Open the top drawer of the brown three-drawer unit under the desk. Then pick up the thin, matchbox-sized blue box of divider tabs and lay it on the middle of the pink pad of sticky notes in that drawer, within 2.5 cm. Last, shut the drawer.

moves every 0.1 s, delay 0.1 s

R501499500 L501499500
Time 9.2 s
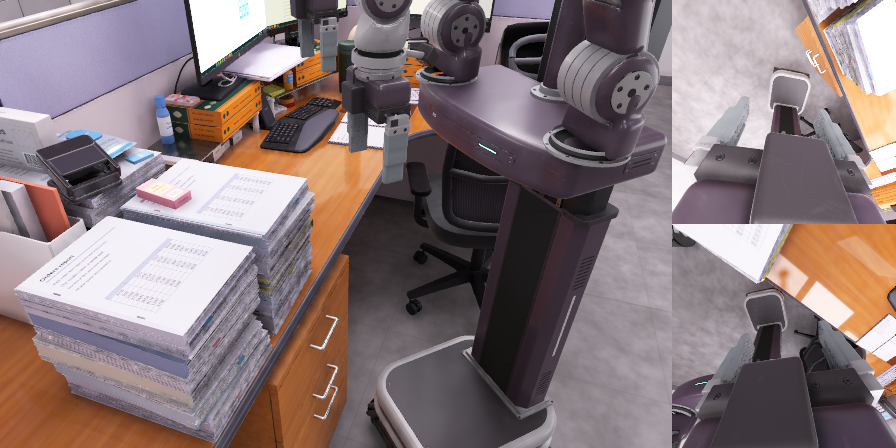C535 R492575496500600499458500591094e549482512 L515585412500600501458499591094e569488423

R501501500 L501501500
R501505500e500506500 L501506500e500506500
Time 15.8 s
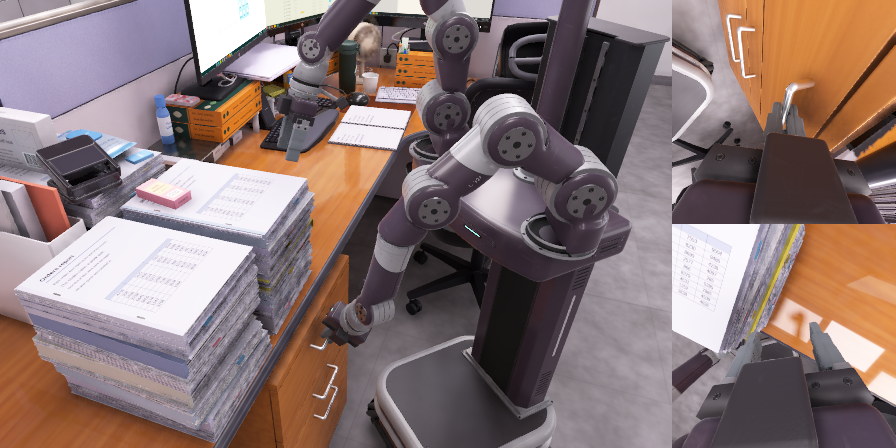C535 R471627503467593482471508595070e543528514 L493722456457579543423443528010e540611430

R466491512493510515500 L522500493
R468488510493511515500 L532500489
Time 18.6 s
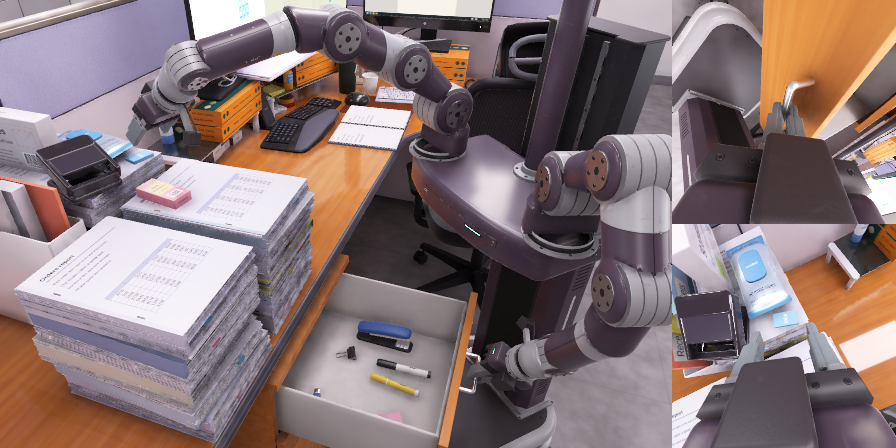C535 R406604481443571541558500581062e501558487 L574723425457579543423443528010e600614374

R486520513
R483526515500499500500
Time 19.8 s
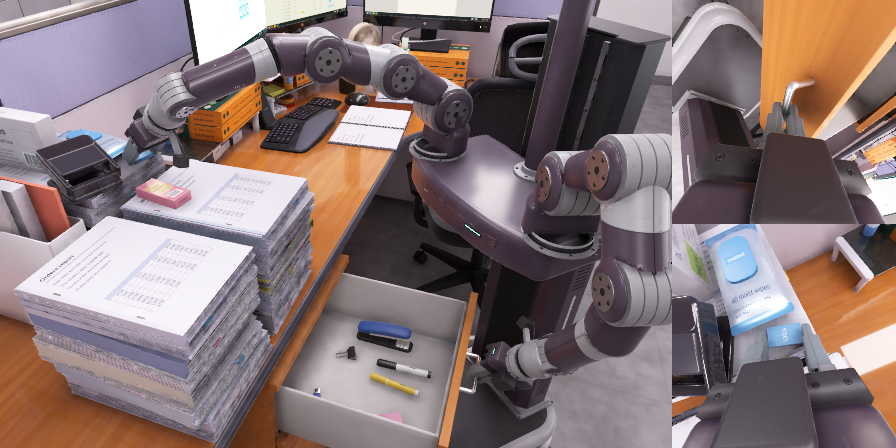C535 R397619488442571541558500582049e493569489 L574723425457579542423443528010e600614374

R502498501500500500490
R503494500500500500490
R506486498
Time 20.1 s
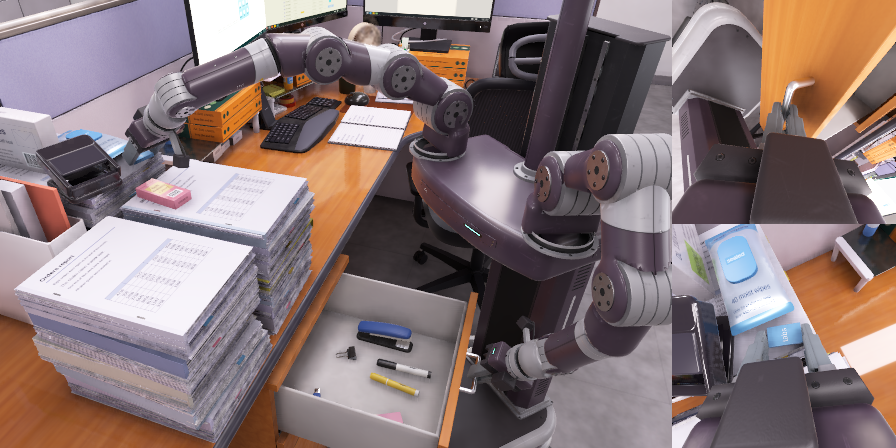C535 R397619488442570541558500582049e493568489 L574723425457579542423443528010e600614374

R508476496
R509473496
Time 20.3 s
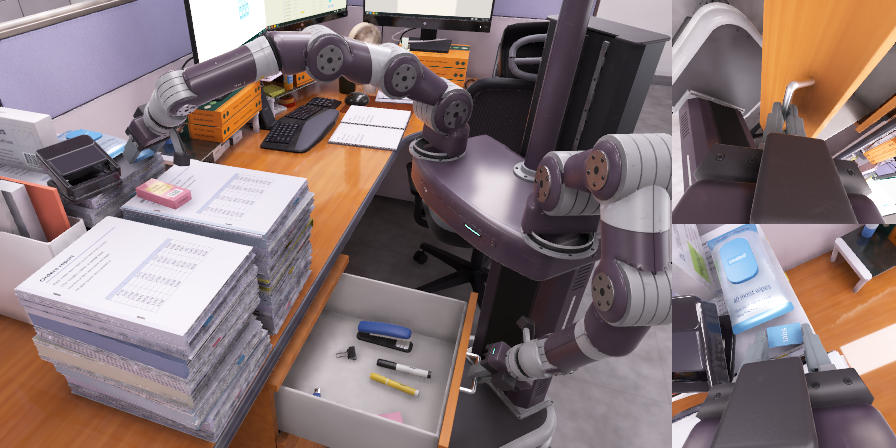C535 R398617488442570541558499582049e494567489 L574723425457580542423443528010e600614374

R507478497
R504487499
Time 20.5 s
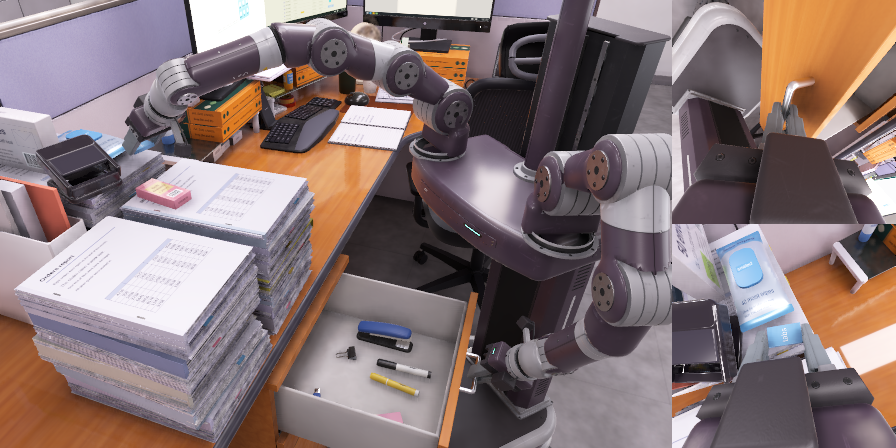C535 R399611487442570541558500582049e496564489 L574723425457579542423443528010e600614374

R502495501
R501498501
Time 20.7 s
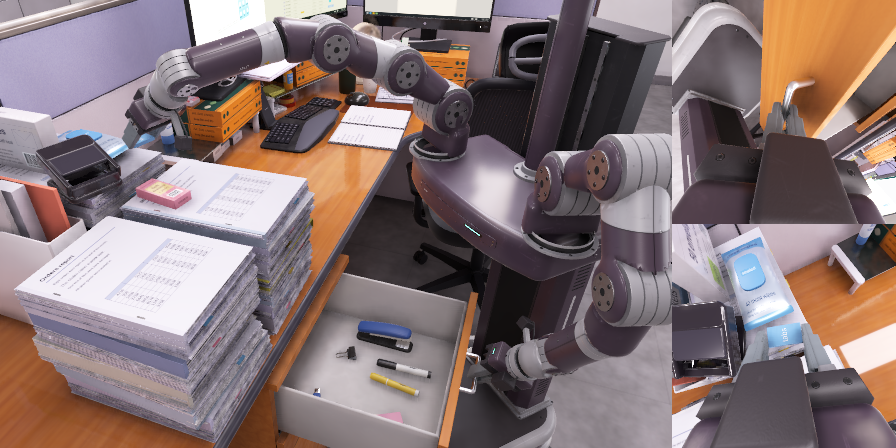C535 R400608486442571541558499582049e497563489 L574723425457579542423443528010e600614374

hold
hold
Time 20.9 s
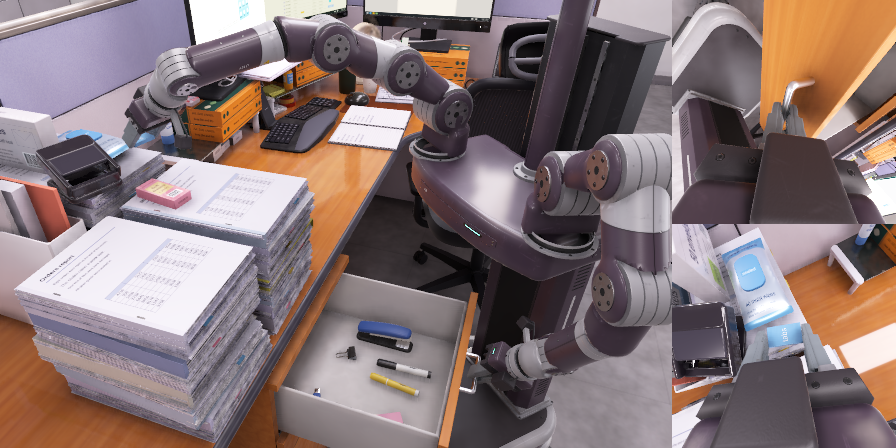C535 R400608486442571541558499582049e497563489 L574723425457580542423443528010e600614374

hold
R501499502
R502498503
hold
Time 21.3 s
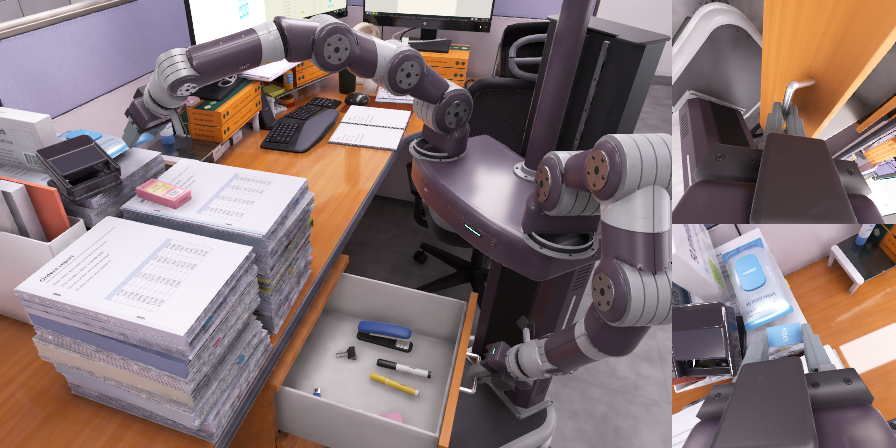C535 R400608486442570541558499582049e497563488 L574723425457580542423443528010e600614374

hold
R501499502
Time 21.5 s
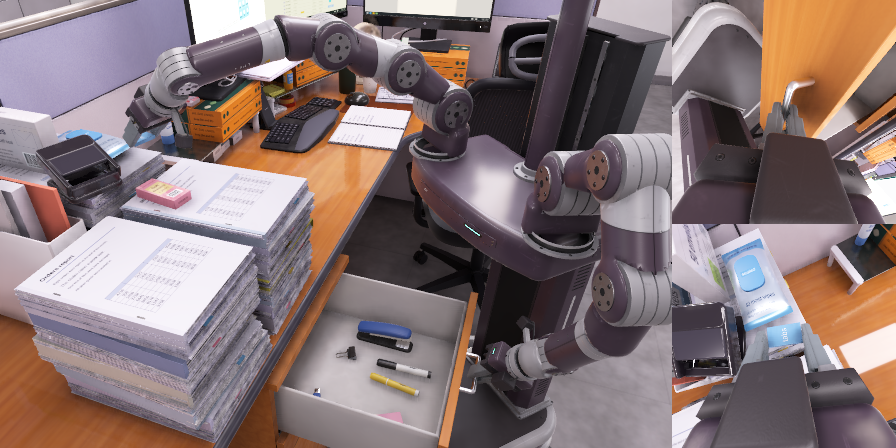C535 R401608486442570541558499582049e497562489 L574723425457580542423443528010e600614374

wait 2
R505499499500498501500
R511499495500496501500
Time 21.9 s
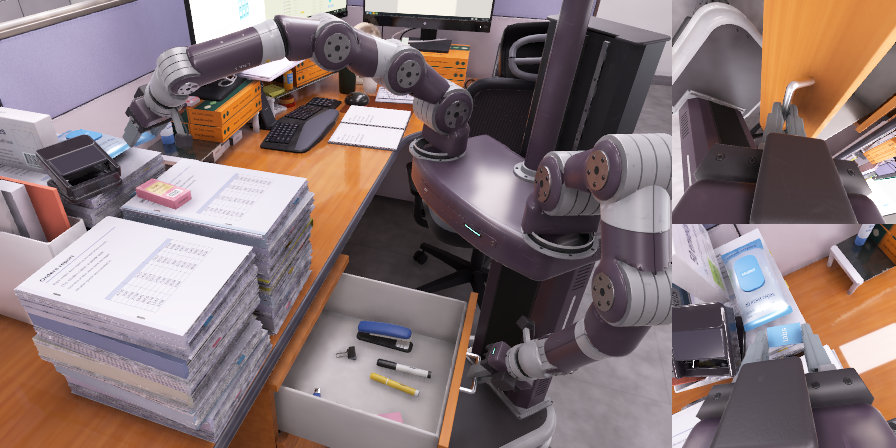C535 R401608486442570541558500582049e497562489 L574723425457580542423443528010e600614374

R521498489500494501500
R529497484500491501500
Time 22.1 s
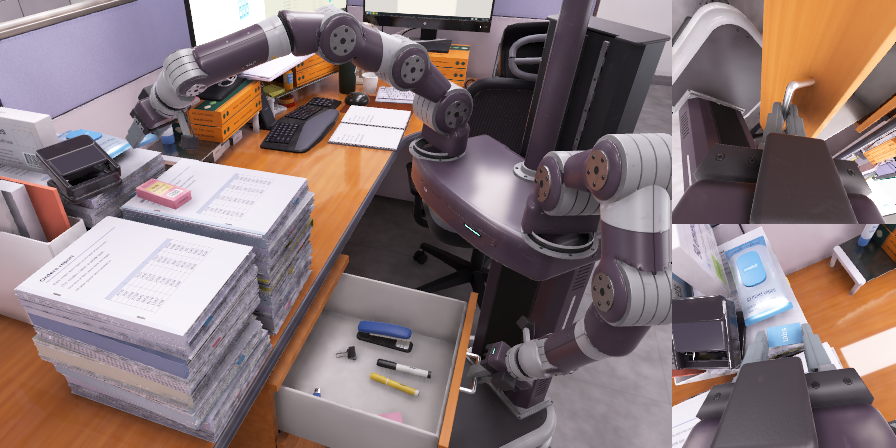C535 R403608484440569539554500584049e500559489 L574723425457580542423443528010e600614374

R537497478501488502500
R544498474501486502500
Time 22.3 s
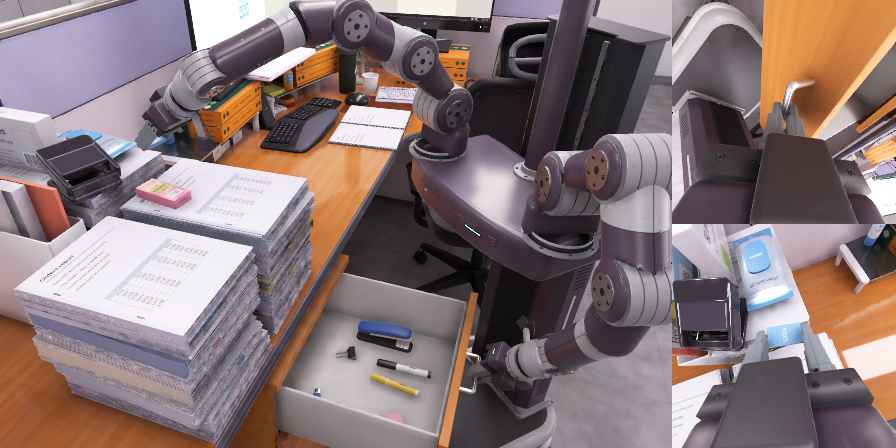C535 R410607480436568535548500588049e505553489 L574723425457580542423443528010e600614374

R547499472501485502500
R547499472502485502500
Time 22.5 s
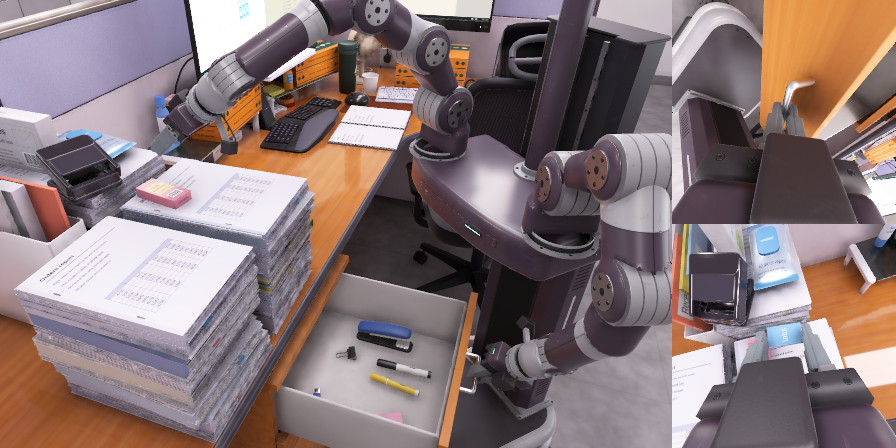C535 R420607474431566528538500592049e513547489 L574723425457580542423443528010e600614374

R546500473502485502500
R546502473502484501500
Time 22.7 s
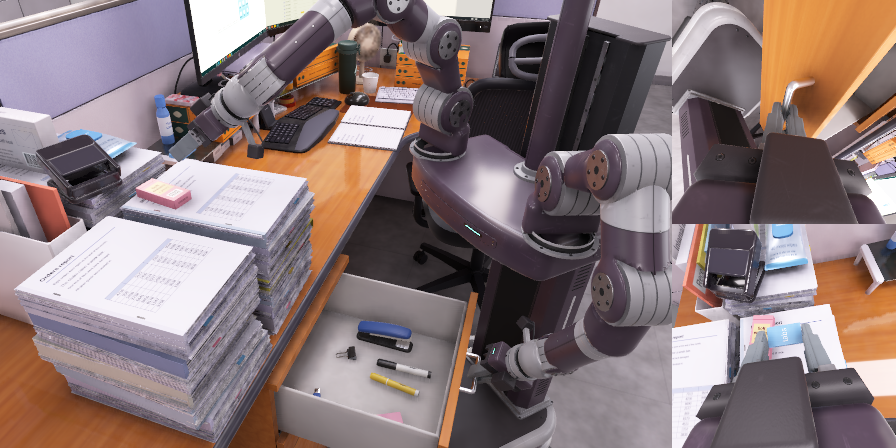C535 R429607468426564522528499596049e521542490 L574723425457580543423443528010e600614374

R547503472503484501500
R547504472503484502500
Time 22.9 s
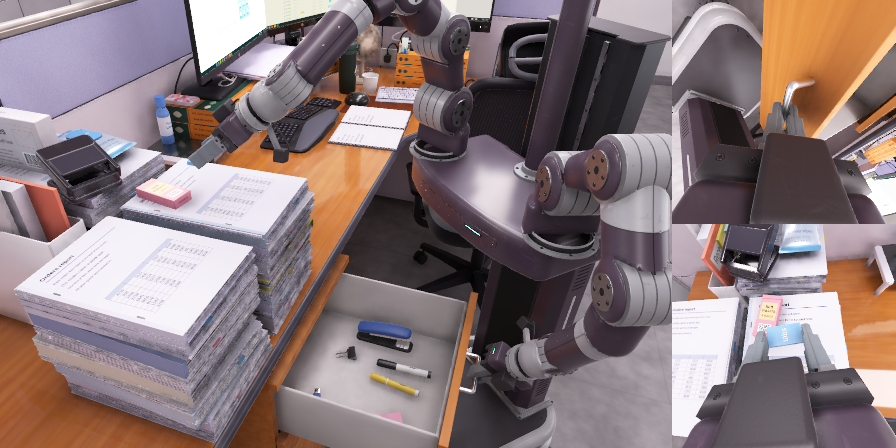C535 R439608462423563514516498599049e529539491 L574723425457580543423443528010e600614374

R546507472503483502500e523491502 Le499500500
R546510473503483501500
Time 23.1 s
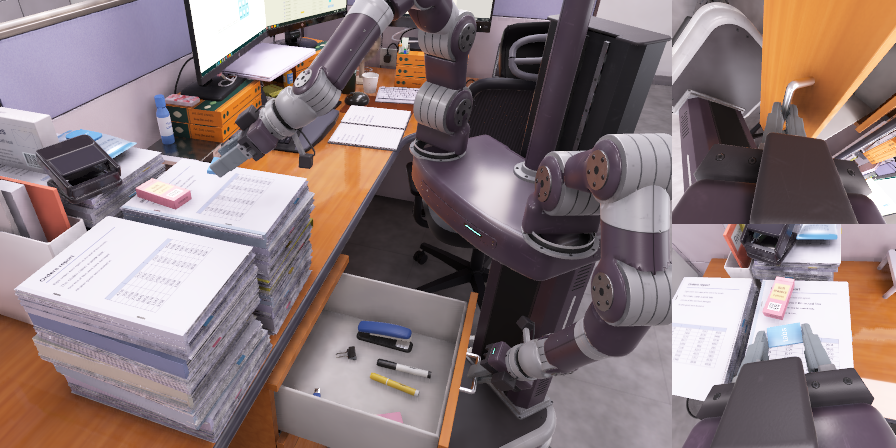C535 R449609456421561506504496600049e535537492 L574723425457580543423443528010e600614374

R545513473504483500500
R545516473504482500500
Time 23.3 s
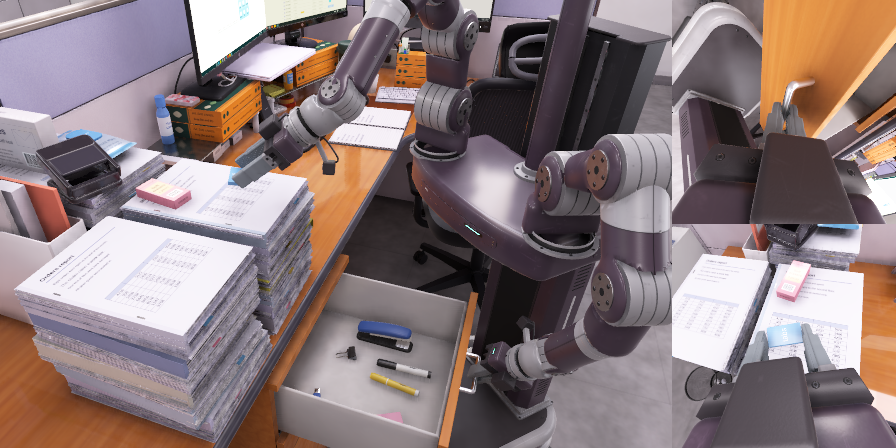C535 R459611450420560498492493599049e539535492 L574723425457579543423443528010e600614374

R543520475504482500500
R542524476504481500500
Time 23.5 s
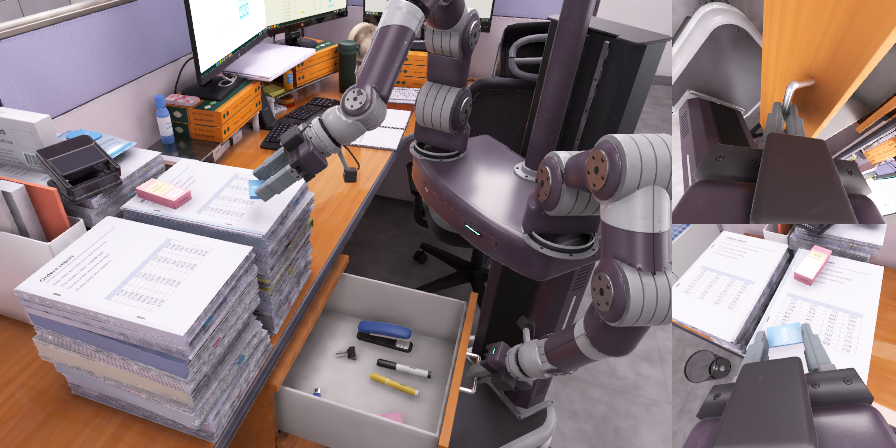C535 R468615444421560489479490597049e543535492 L574723425457579543423443528010e600614374

R540529478504481499500
R539533480504481498500
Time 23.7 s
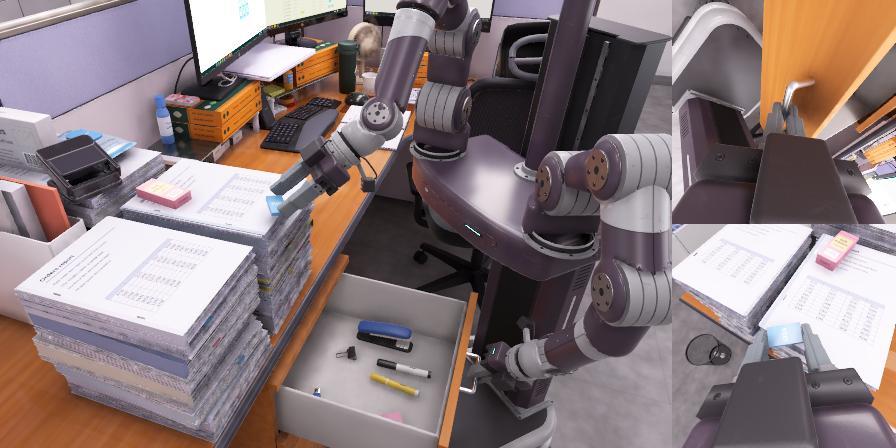C535 R476621439422560481466486593049e545536491 L574723425457579543423443528010e600614374

R537537482504481498500
R534540484504481498500
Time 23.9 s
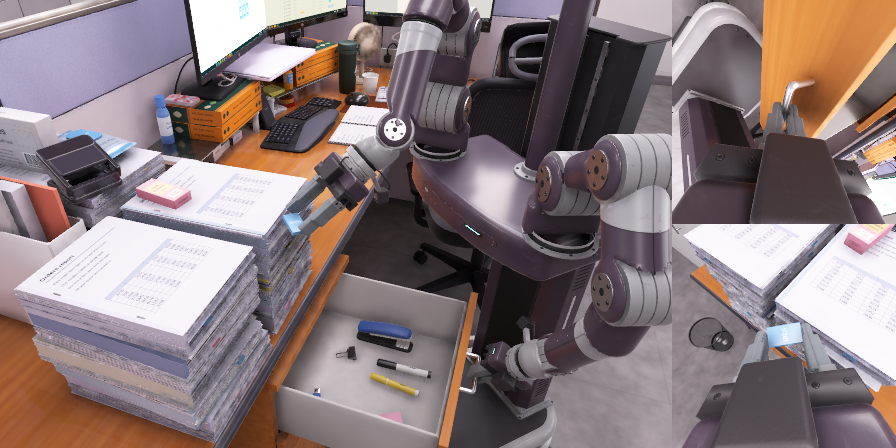C535 R484628435426562473454484587049e546538489 L574723425457579543423443528010e600614374

R532543486504481497500
R530545488504481496500
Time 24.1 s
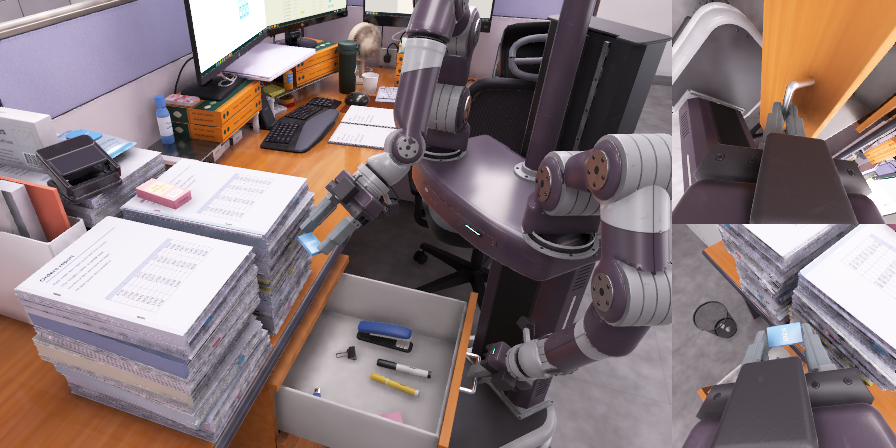C535 R491637431431564465443482580049e547542486 L574723425457579543423443528010e600614374

R528548491504481496500
R526549493504481496500
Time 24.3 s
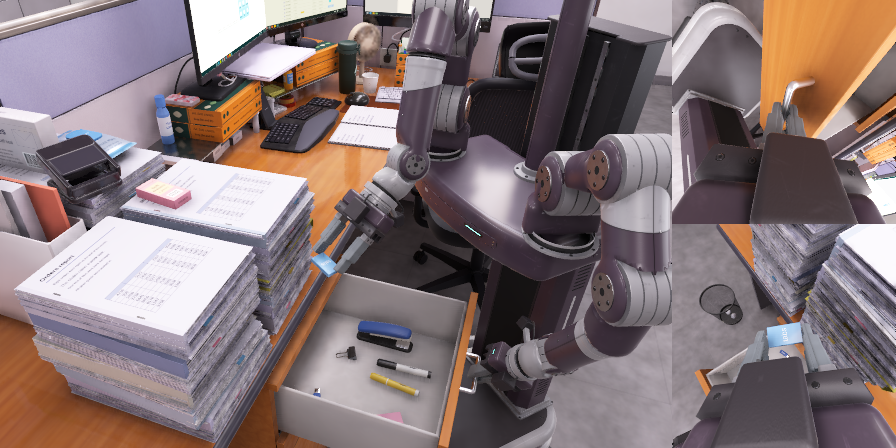C535 R497647429438567459432481571049e546547483 L574723425457579543423443528010e600614374

R524550495503481495500
R522550497503481495500
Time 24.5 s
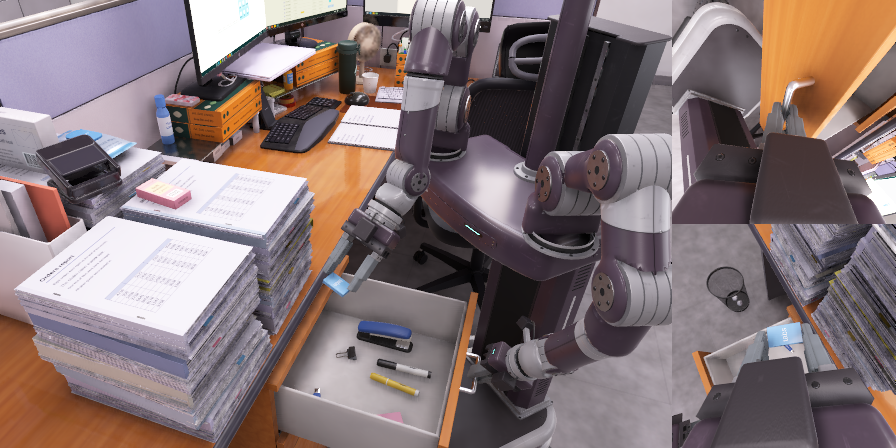C535 R502658427446570453423481560049e545553480 L574723425457579542423443528010e600614374

R521550499503481495500
R520549500503481495500
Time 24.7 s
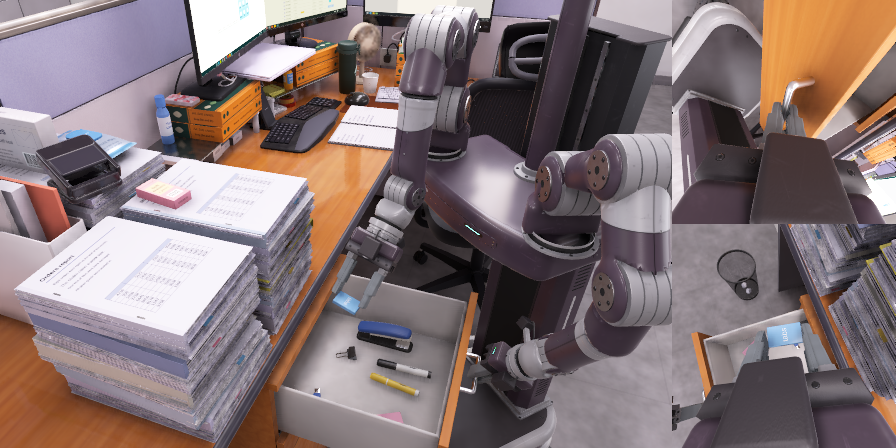C535 R507669426455573448415482549049e543560477 L574723425457579542423443528010e600614374

R519549501503481494500
R518549503503481494500
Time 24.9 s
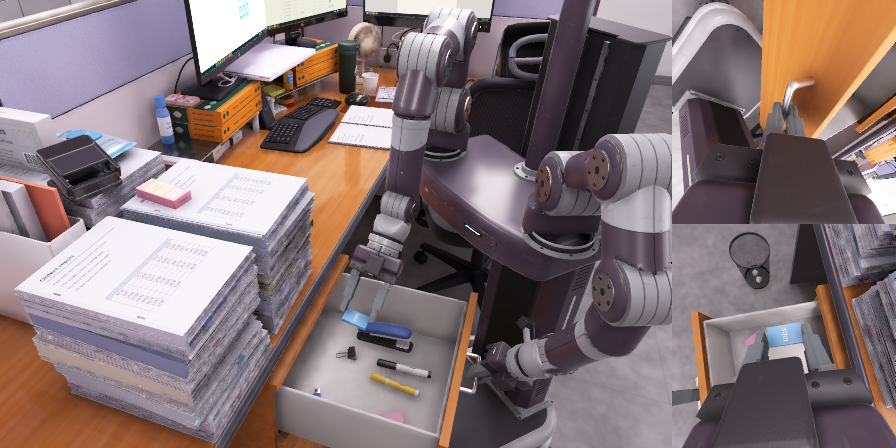C535 R511679426465576445408484536049e540567474 L574723425457579542423443528010e600614374

R516547504502482494500
R515546504501482494500
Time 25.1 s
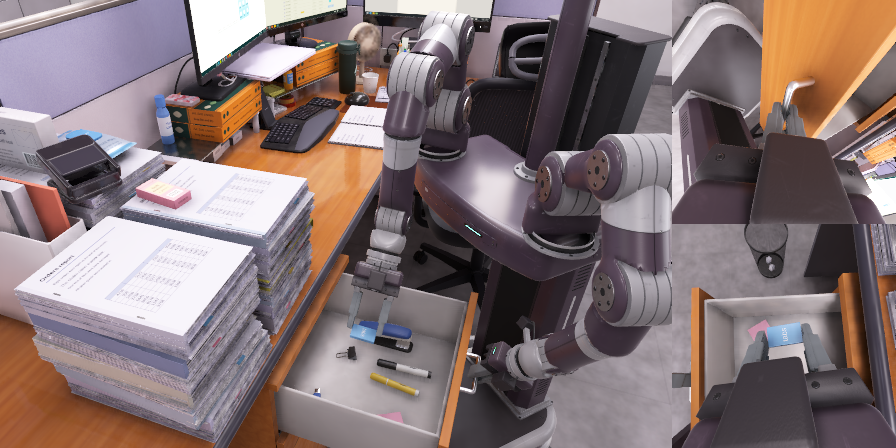C535 R515690426476579443404488523049e536575472 L574723425457580542423443528010e600614374

R515546505502481495500
R514544505502481495500
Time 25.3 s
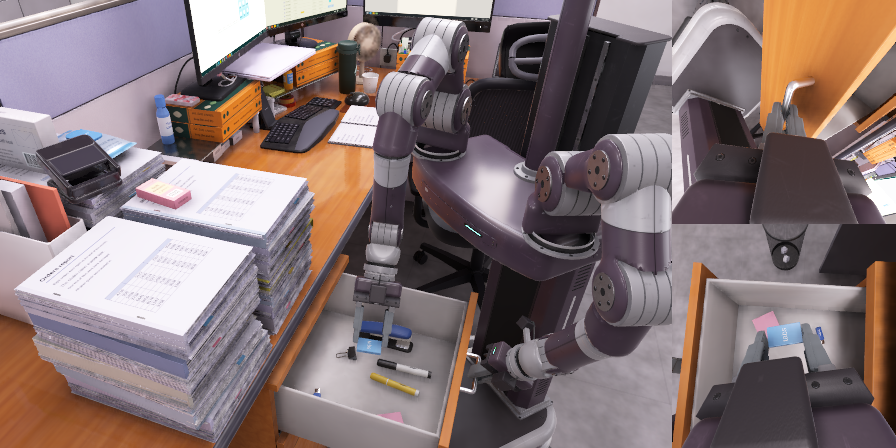C535 R518700426487580442401492510049e532583470 L574723425457580542423443528010e600614374

R512539505501484495500 L501498505
R511534505501486495500
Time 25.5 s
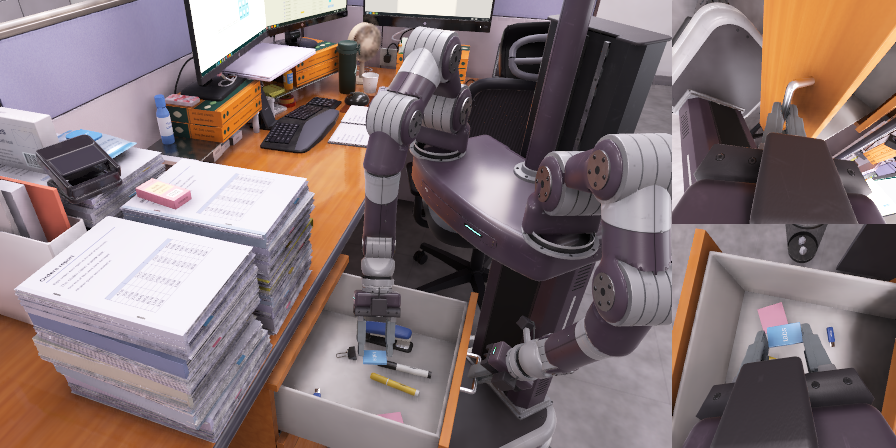C535 R521709427498582442400495496049e527592468 L574723425457580542423443528010e600614374

R508524504501490497500
R504515503500493498500
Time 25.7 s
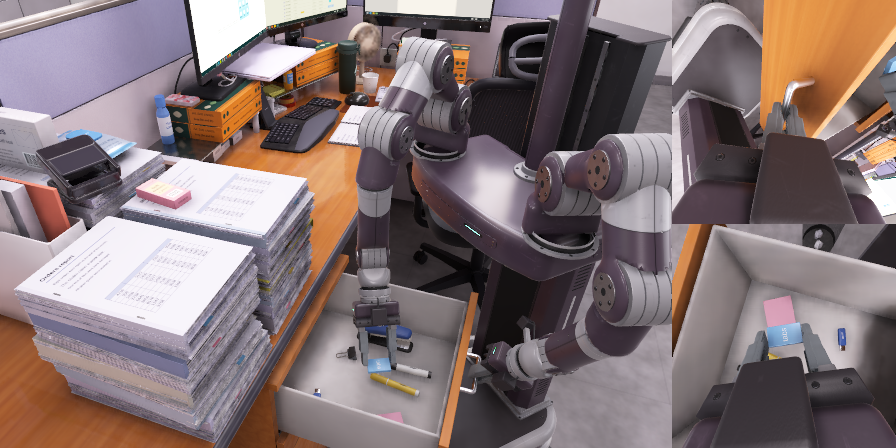C535 R523716428507582443401499487049e524599467 L574723425457580542423443528010e600614374

R502507502
R501502502500499500500
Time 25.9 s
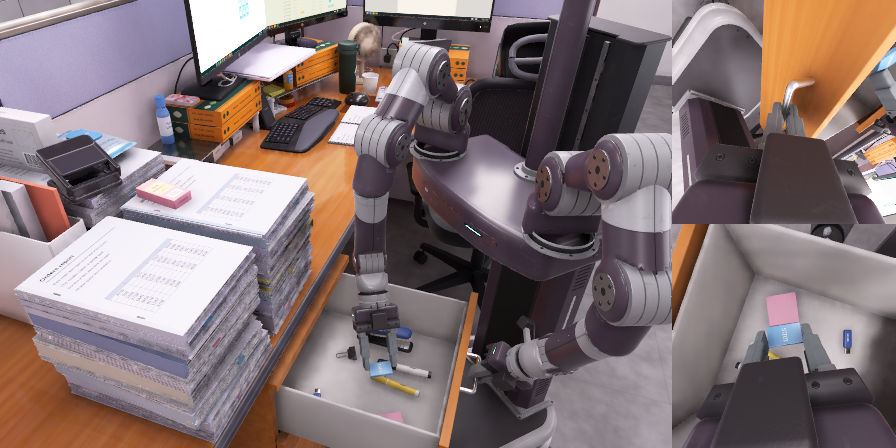C535 R524718428510582444401500483049e522603467 L574723425457580542423443528010e600613374

hold
hold
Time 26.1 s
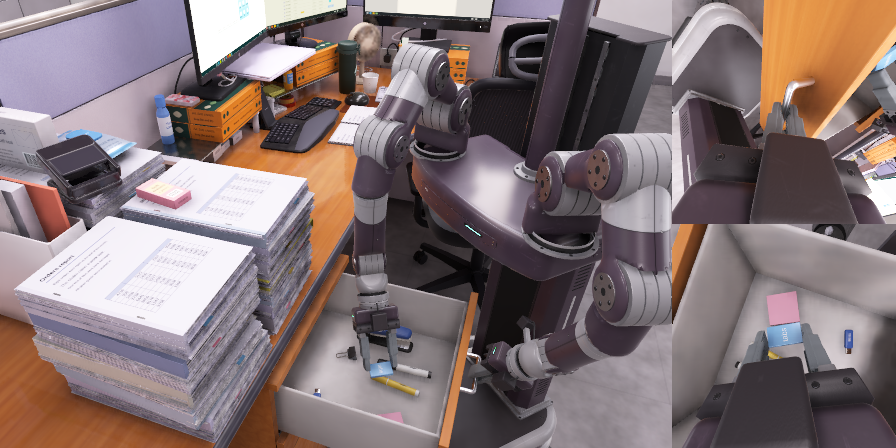C535 R524719428510582444402500483049e522603467 L574723425457580542423443528010e600614374

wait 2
R499499500
R499499499
hold
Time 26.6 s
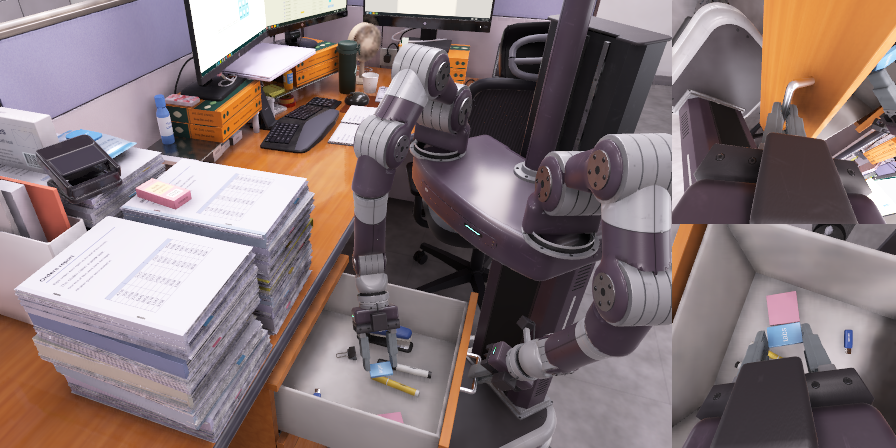C535 R524719428510582444401500483049e522603467 L574723425457580542423443528010e600614374

hold
hold
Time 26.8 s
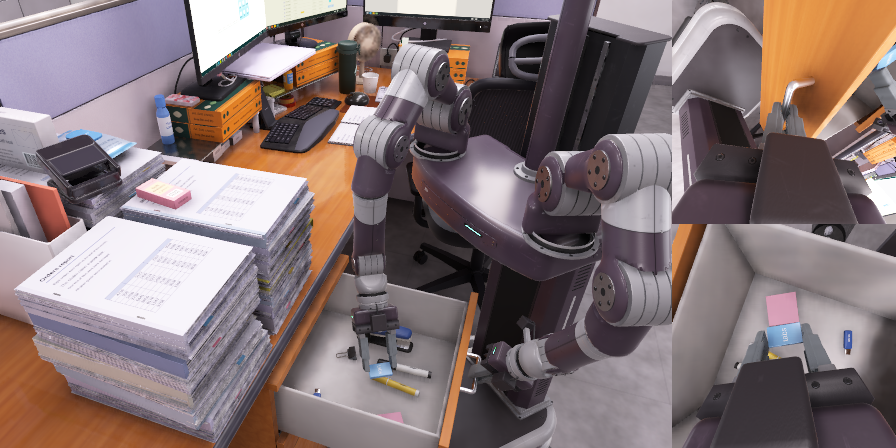C535 R523719428510582444401500483049e522603467 L574723425457580542423443528010e600614374

R501504498499500500500
R502511493498500500500
R504521487496500499500
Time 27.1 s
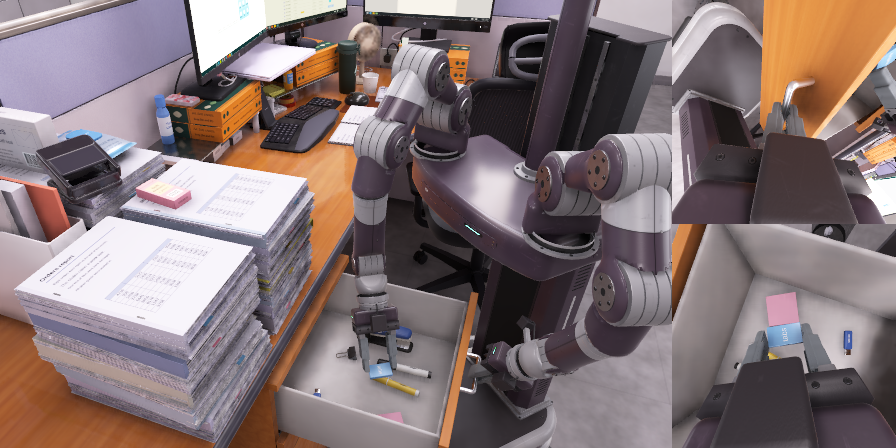C535 R523719427510582444401500483049e522604467 L574723425457580542423443528010e600614374

R506528483494500499500
R507533481493500499500
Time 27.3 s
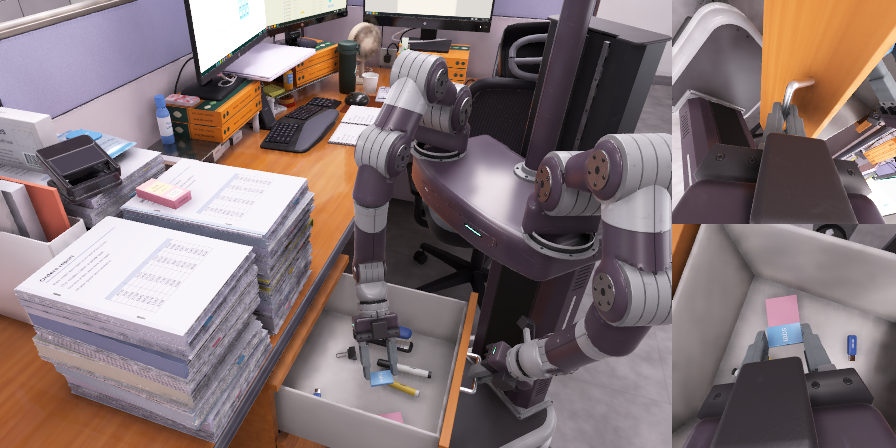C535 R524724424511581442402500483049e523609466 L574723425457580542423443528010e600614374

R507534480494501500500
R506531482495501500500
